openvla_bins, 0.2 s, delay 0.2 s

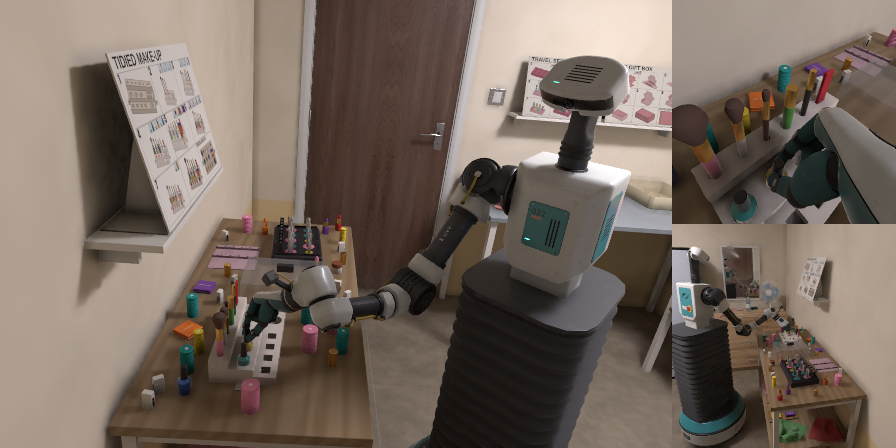R -203 251 1091, -51 86 9, -51 -38 77, 3, tips 15 33 124, 16 57 126, 7 45 63, -10 43 56, -22 41 51. Base. Camera 751, 8 -92 -39

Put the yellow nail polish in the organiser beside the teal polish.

128 128 128 128 128 128 0 129 126 129 127 130 130 128 128 128 128 128 128 128 128 128 128 128 128
